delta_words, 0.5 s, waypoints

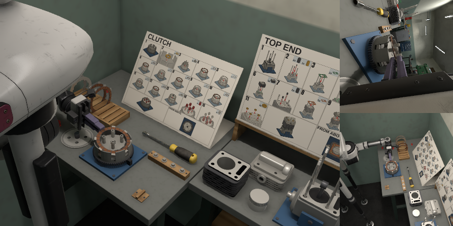R -181 756 920, 77 17 -61, 13 -99 -11, 6. Base. Camera 1643, 4 59 80, 100 -6 0

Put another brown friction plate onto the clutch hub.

R left 17 up 11 away 14 tipaway 0 open 2 B500500500
